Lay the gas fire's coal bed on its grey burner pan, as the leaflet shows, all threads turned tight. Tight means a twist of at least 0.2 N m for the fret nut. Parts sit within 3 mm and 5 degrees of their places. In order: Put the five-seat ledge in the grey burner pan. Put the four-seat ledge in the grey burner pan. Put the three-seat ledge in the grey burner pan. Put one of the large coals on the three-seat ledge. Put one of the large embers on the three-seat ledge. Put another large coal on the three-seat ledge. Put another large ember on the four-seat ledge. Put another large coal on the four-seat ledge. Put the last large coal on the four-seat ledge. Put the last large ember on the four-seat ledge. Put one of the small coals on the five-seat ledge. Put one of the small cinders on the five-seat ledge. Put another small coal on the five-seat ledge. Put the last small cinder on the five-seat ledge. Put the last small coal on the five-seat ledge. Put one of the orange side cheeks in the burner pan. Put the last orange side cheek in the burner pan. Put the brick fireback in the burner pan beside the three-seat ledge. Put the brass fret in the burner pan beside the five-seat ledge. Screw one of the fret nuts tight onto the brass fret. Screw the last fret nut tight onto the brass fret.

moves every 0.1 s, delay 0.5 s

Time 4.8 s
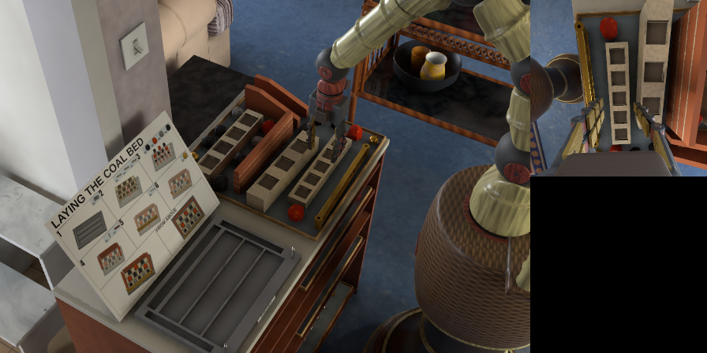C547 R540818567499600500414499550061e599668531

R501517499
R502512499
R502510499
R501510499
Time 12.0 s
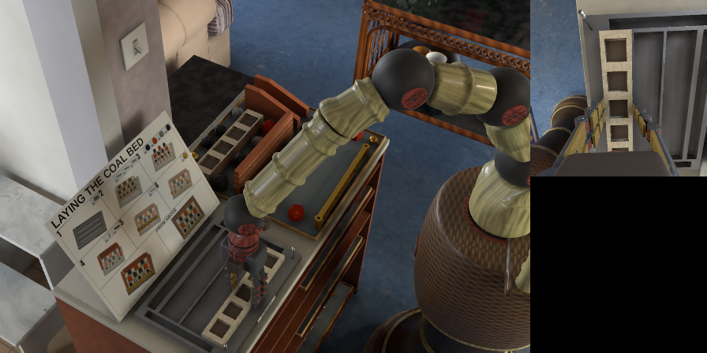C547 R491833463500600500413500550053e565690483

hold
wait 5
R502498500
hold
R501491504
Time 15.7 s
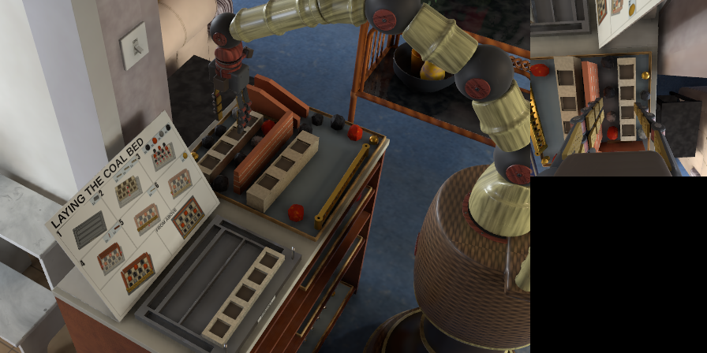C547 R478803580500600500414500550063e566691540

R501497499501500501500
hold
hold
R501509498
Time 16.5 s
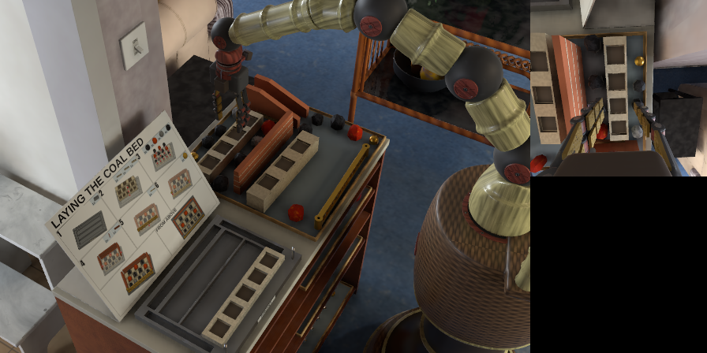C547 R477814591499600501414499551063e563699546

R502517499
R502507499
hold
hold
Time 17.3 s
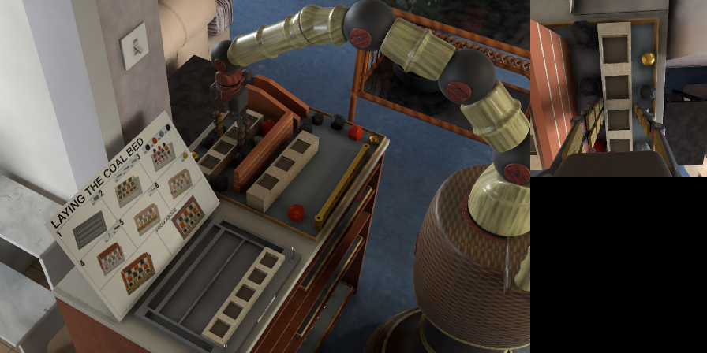C547 R477831590500600500414500551063e559707548

hold
R501498499500500500460
R501498499500500500460
R501498500500500500460
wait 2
R501498499500500500460
R501498499500500500460
R501498499500500501490
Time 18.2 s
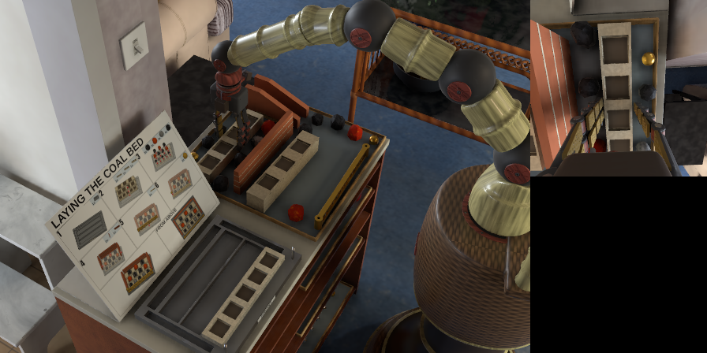C547 R477831590500600501414500551063e559707548

R501498499500500501490
R501498499500500500490
R501491499
R501478499
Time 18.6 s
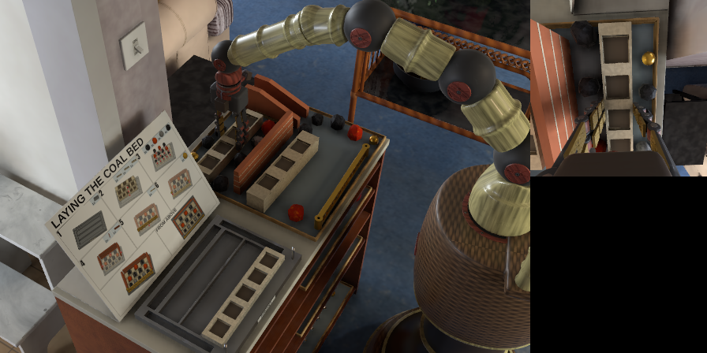C547 R477831590500600500414500551054e559707548

R505461495
R511448489
R518445482
R524449476
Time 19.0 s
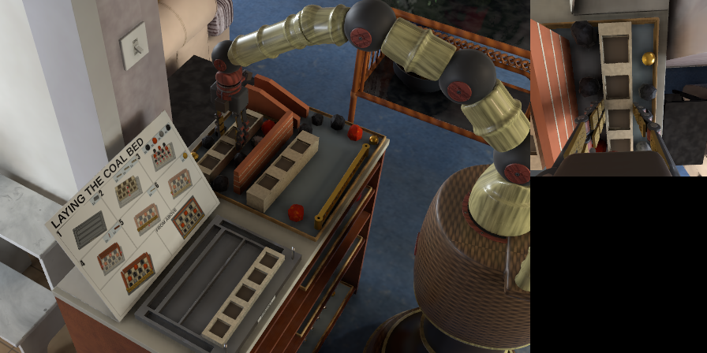C547 R477830590500600500414500551053e559707548

R526459467500500500500
R525467459
R520478450
R512488445500500500500
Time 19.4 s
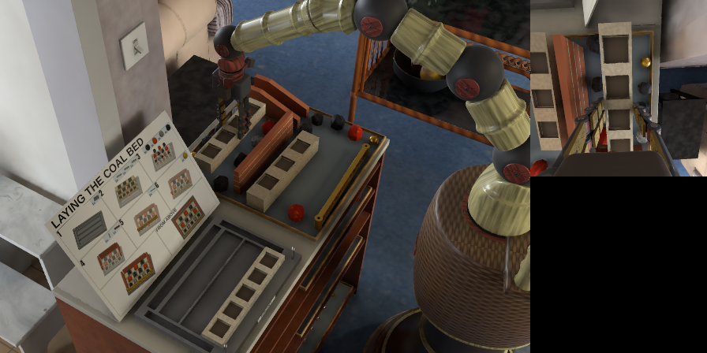C547 R480815587499600501414499551053e563698545

R505497441
R500502440500500500500
R497506441
R495509442500500501500
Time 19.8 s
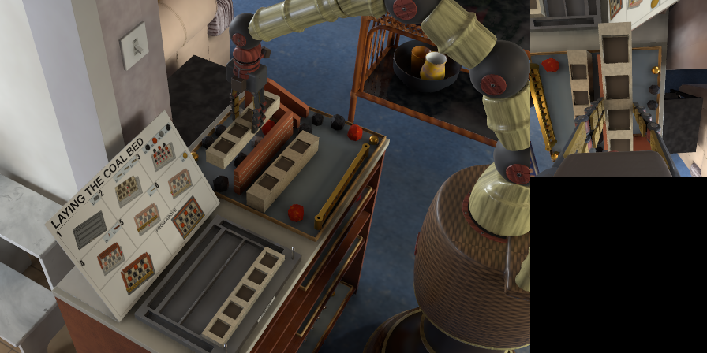C547 R490800573498600502414498551053e575681536

R493511443
R492511444500499501500
R491511445
R491512445500500501500
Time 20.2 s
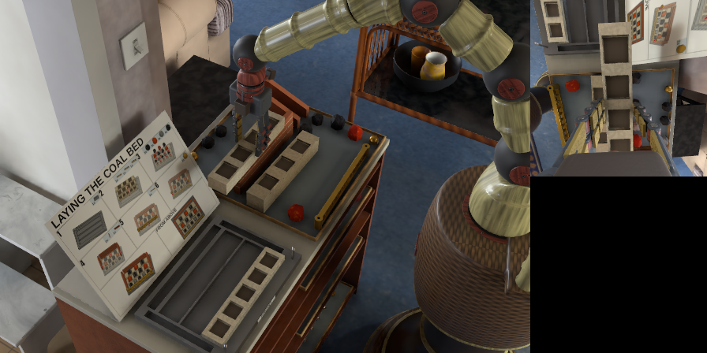C547 R491799550498600503414497551053e579675524

R491512445500500501500
R491513444500500501500
R491512444500500501500
R491512445
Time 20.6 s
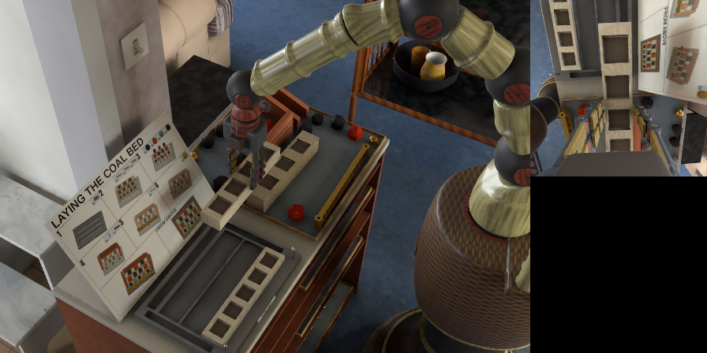C547 R488804526497600504414496550053e577675513

R492514446500499501500
R492517447
R493521455
R495523467499500501500
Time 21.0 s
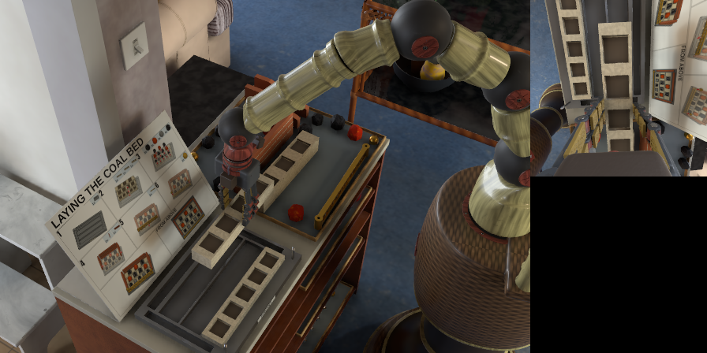C547 R485810502497600505414495551053e573678503

R497518482
R500508494
hold
hold
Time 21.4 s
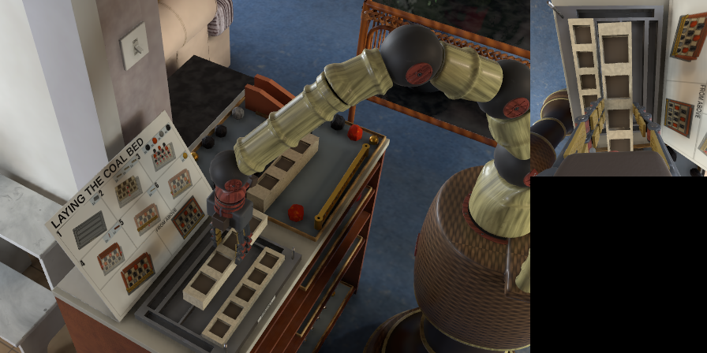C547 R481818480496600506414494550053e568684492

hold
hold
hold
R501498501
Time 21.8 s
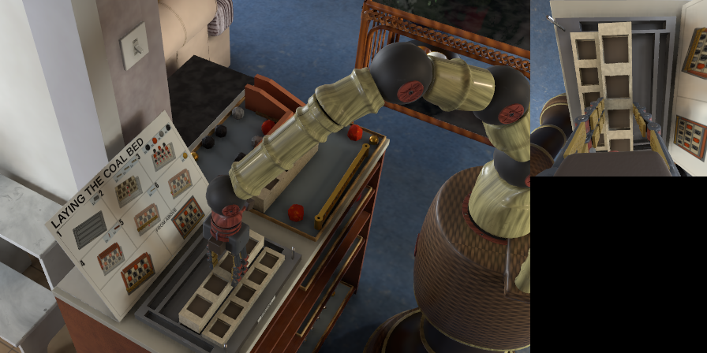C547 R480825473496600505414494550053e564689487

hold
hold
R502500502
R502502503
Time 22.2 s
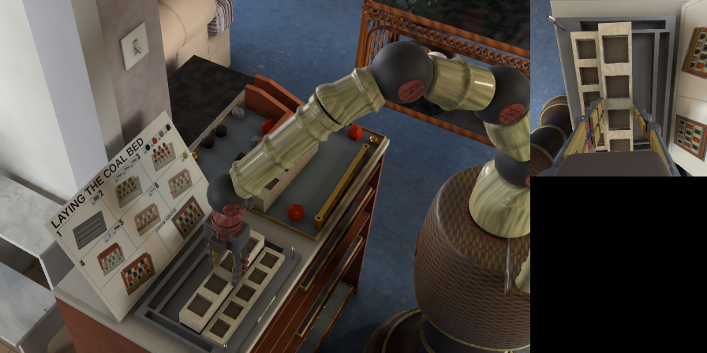C547 R480824473496600505414494550053e564689487

R502503502
R501502501
R502500498
R502499497
R501500498499500498500
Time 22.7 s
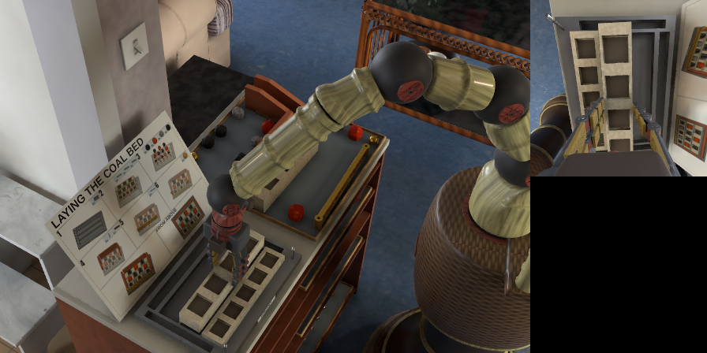C547 R480825473495600505414494550053e564689487

R500501500497500496500
R499503502496500496500
R500505503497500498500
R501504502
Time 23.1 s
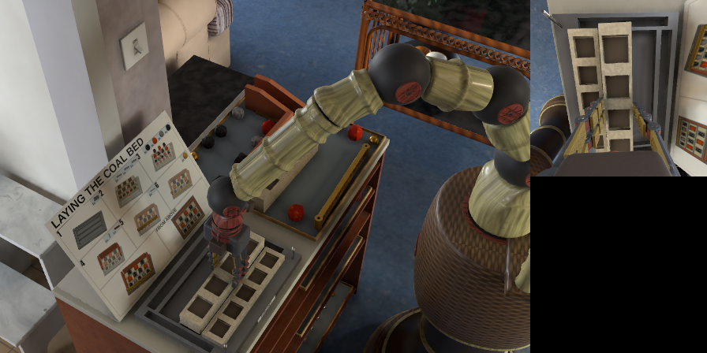C547 R480827473495600505414494550053e563690487

R502502501499500501500
R502500501
hold
hold
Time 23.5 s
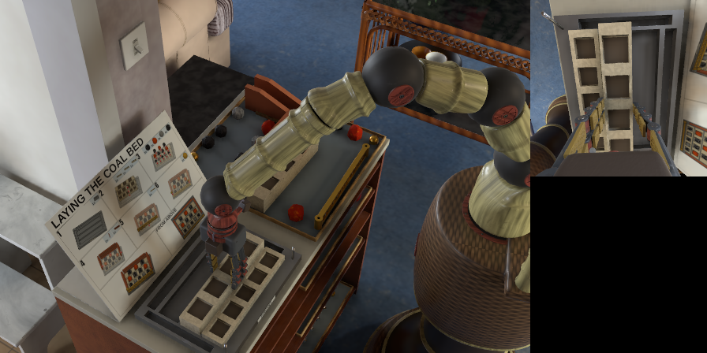C547 R479829473500600502414500550053e561692488

R501499501500500500512
hold
hold
hold
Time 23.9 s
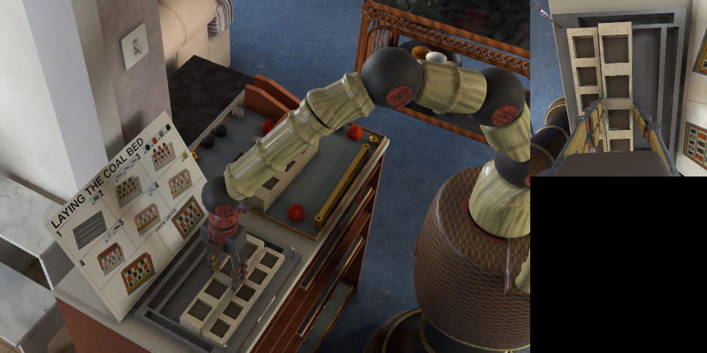C547 R480830473500600500413500550053e560693488

hold
hold
hold
hold
R503492504
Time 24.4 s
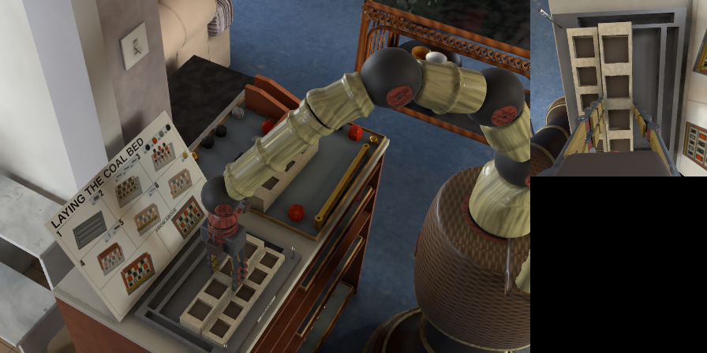C547 R480830473500600500414500550053e560693488

R505481510
R509473522
R515473535
R520479545500501500500
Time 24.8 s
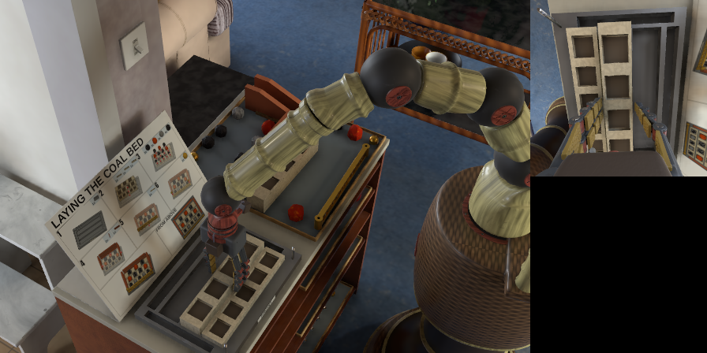C547 R480830473500600500414500550066e560693488

R521485549
R521489549500501500500
R521491549
R521491550501501500500
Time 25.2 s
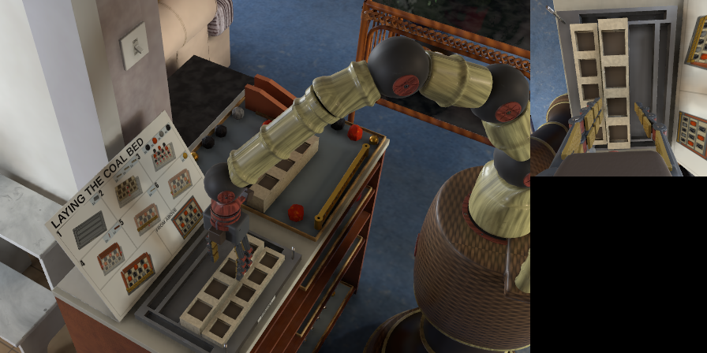C547 R482823479500600500413500550066e563689491

R521491550
R521491550501501500500
R521492550
R521492550500501500500
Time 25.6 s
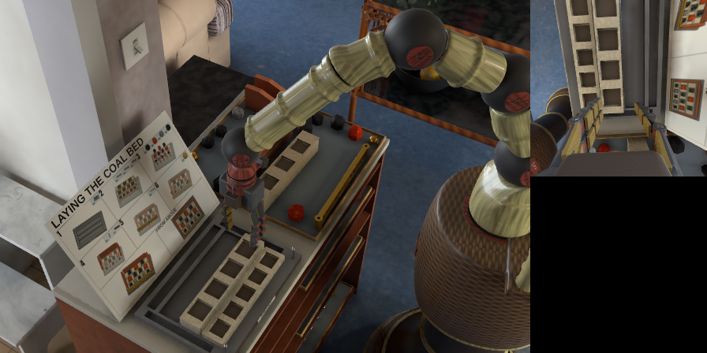C547 R490818499499600500414499551066e570681501

R521492549
R521491549501501500500
R521491550501501499500
R520492550
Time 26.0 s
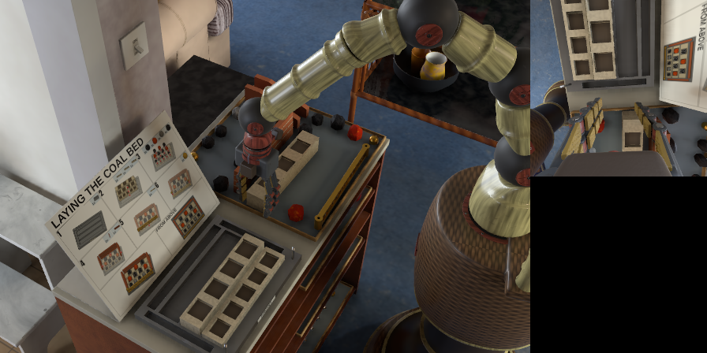C547 R497815520499600500415499552066e577677510

R520494550501501500500
R519496544501501500500
R515500534
R510502521
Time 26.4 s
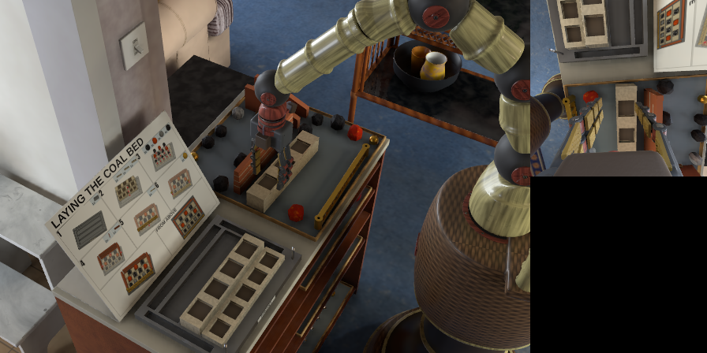C547 R505812540498600500415499553066e583674519

hold
R501499501
hold
hold
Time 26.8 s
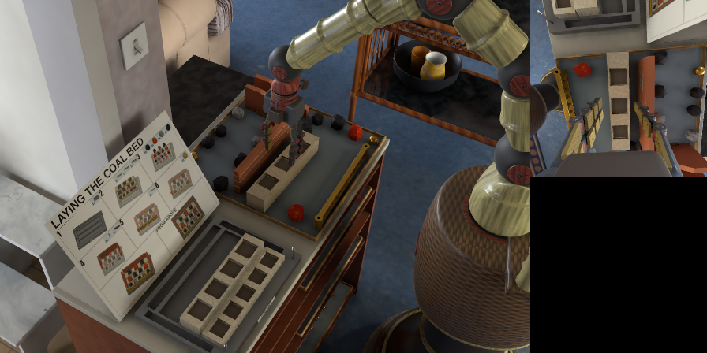C547 R513810559499600500416499554066e587672527

hold
R501508499
R501519498499501499500
R501529498
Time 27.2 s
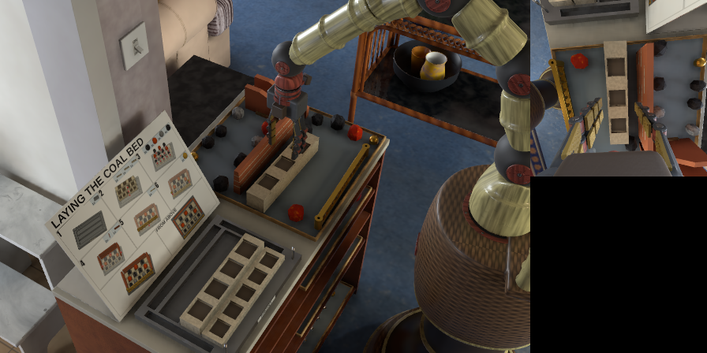C547 R514811563499600500416499554066e587673529

R500530500
R502526499
R502516499
R501507500
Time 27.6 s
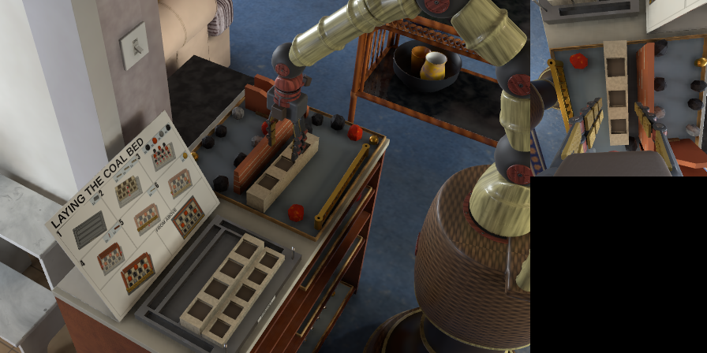C547 R514814563499600501416499554066e587673530

R501501500
hold
hold
hold
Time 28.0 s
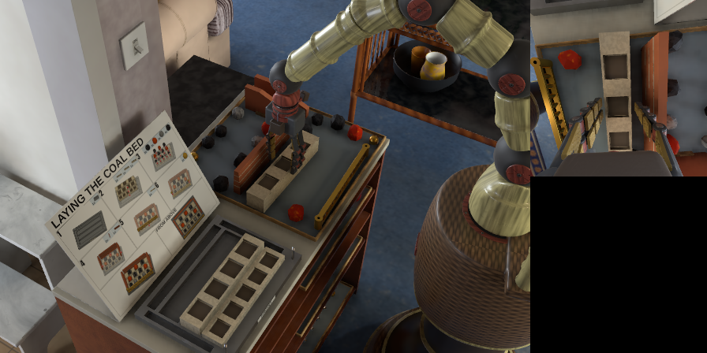C547 R514825563500600500416501555066e581680532

R501498500500500500460
R501498500500500500460
R501498500500500500460
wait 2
R501499500500500501460
R501499500500500501460
R501499500500500500490
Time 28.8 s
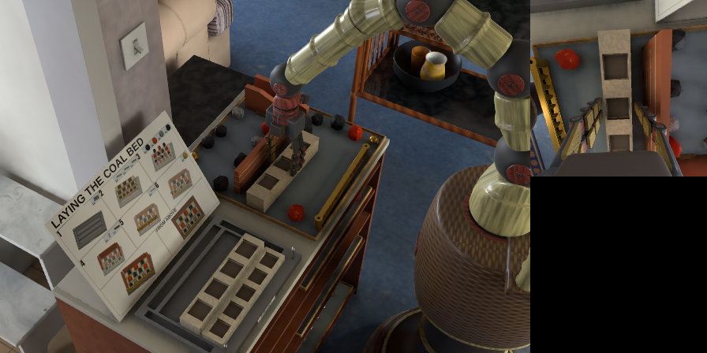C547 R514827563500600500416500555066e580681533

R501497500500500500490
R501486500501500500490
R499473498
R493460488
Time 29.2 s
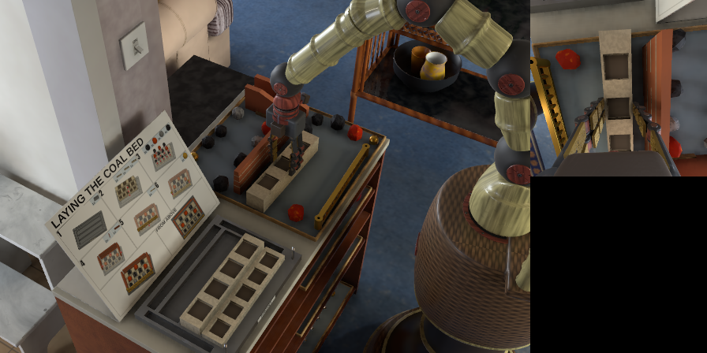C547 R514827563500600500416500555054e580681533

R488458477
R480466465500499501500
R475478457500499501500
R472488453500499501500
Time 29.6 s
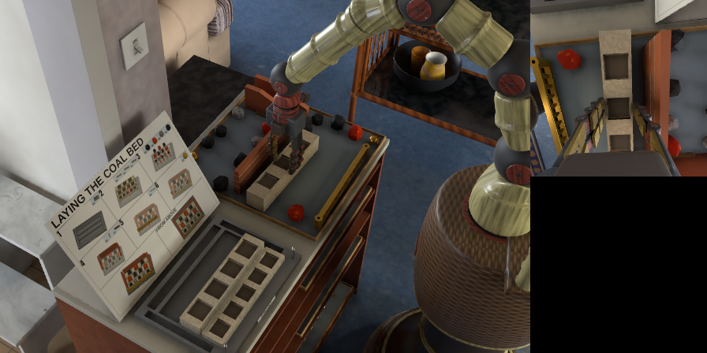C547 R514824563500600500416500555053e581680532

R471493452500499501500
R472496452500499501500
R473495453501499501500
R473495453
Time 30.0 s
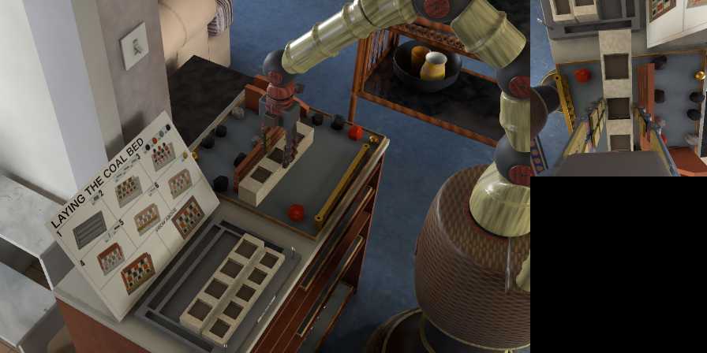C547 R508810552499600501416499554053e585673526

R472495453500499502500
R473496453
R473496453500499502500
R473495453
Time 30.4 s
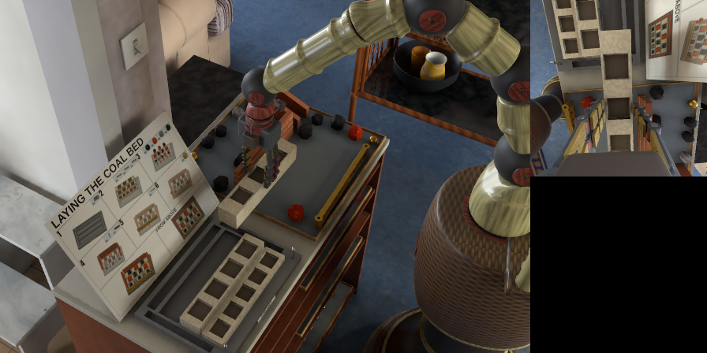C547 R496808532499600502415498553053e581674516

R472496453500499501500
R472498453500499501500
R473503454500499501500
R476513458500499502500
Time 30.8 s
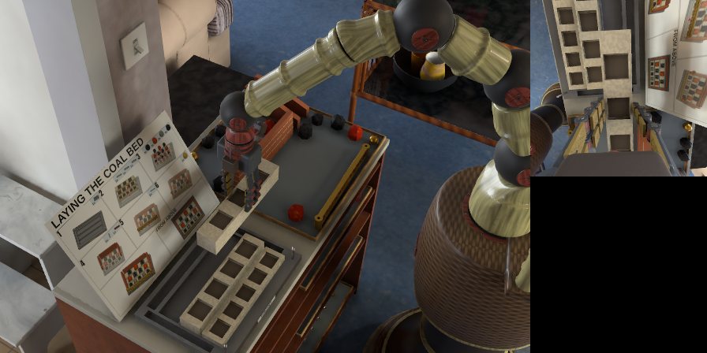C547 R485807512498600503415497553053e575677508

R480523464
R487529478
R494527491
R501517500
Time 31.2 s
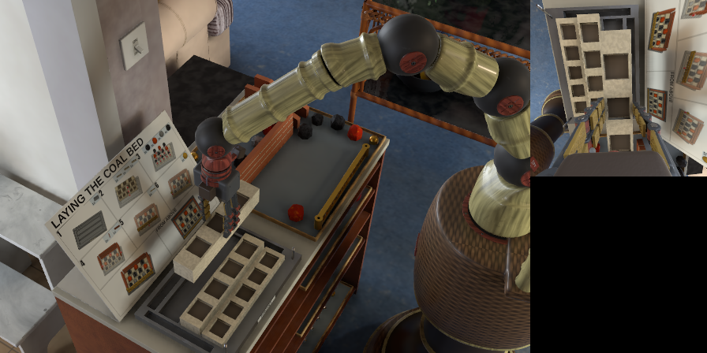C547 R473807492497600504414495551053e567683498

hold
R502496501
hold
hold
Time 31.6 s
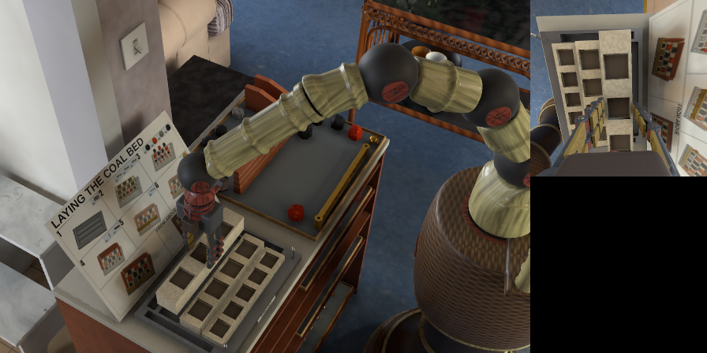C547 R466817478496600504414494551053e559692490

R501501501
R501502501500499500500
R502503502
R502502501
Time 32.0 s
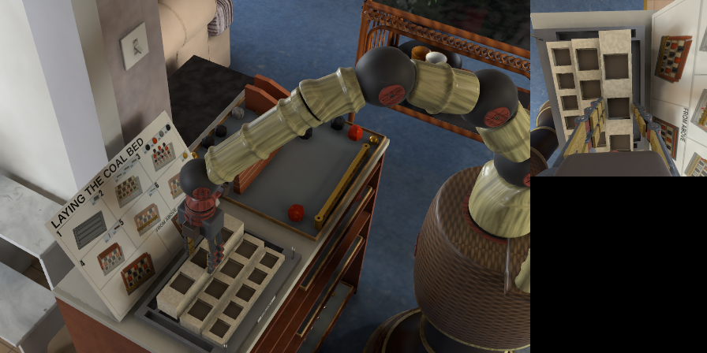C547 R466820478495600504414494551053e558694490

R502501499
R502499497
R501499498499500498500
R500501500498500497500
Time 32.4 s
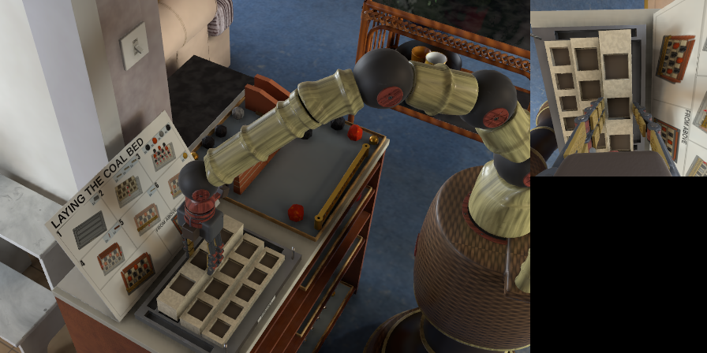C547 R466822478496600504414494550053e557695490

R499504502497500497500
R500505503498500498500
R500503502498500499500
R501501502
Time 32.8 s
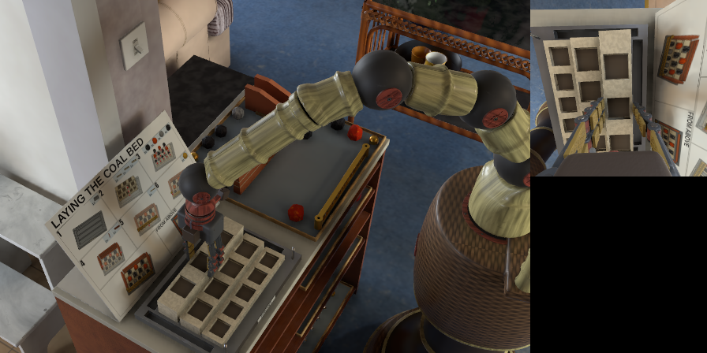C547 R466823478496600504414495550053e557696490

hold
hold
R501499501500500500500
hold
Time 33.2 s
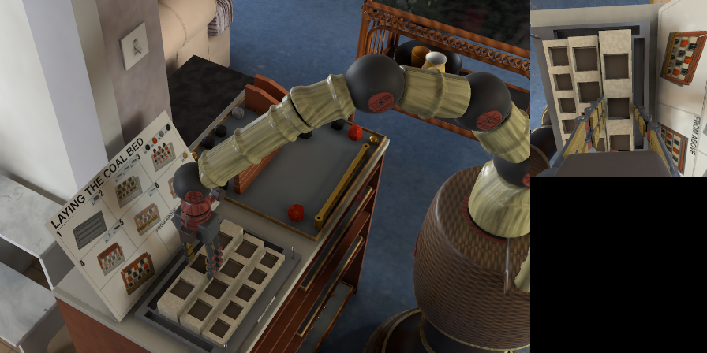C547 R465826478500600500414500550053e554699491

hold
R501499501500500500510
R501499501500500500508
hold
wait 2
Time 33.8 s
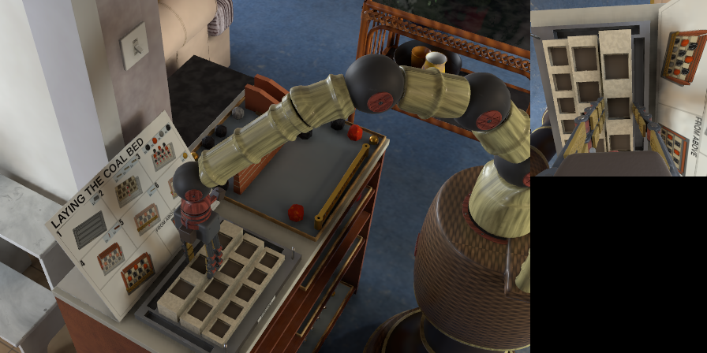C547 R465826479500600499414500550053e554700492

R502499500
R503496501
R506483504
R509470511500501501500
R518465523500505501500
R529472536500509500500
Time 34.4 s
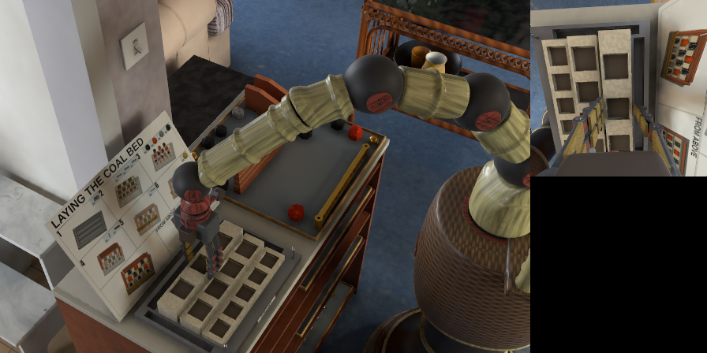C547 R465826479500600499414501550061e553700492

R534481544500512499500
R536489545500512499500
R536494545500513499500
R536496546500513499500
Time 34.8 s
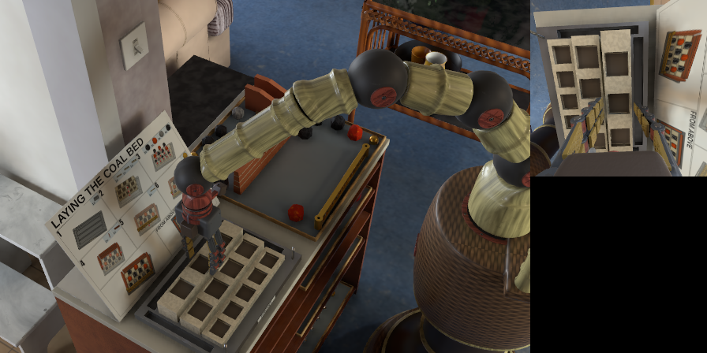C547 R466821480500600499414500551062e556695493

R536496547501513500500
R536496548501512500500
R535496548501512499500
R533495548500512499500
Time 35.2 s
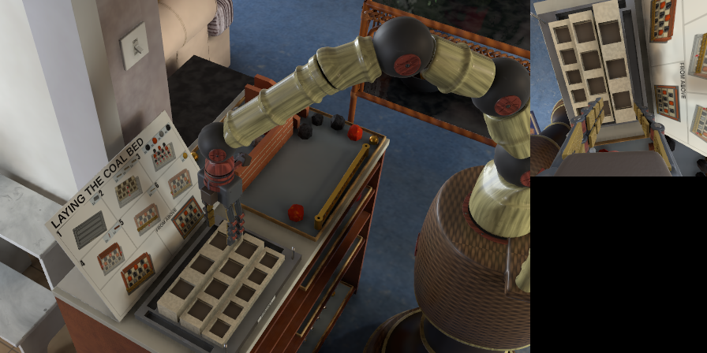C547 R479813497499600499422500563062e567684501

R532496549500513499500
R530496550501513499500
R528496551501513499500
R527496552501512500500
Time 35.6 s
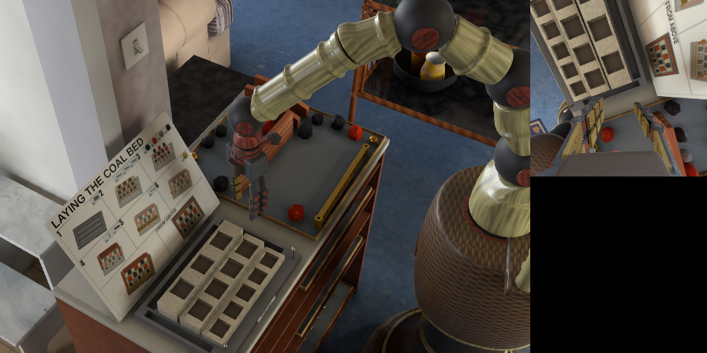C547 R493812516499600499435500576062e576677509

R525495553501512500500
R525496553501512499500
R523496554500513499500
R521496555500513500500
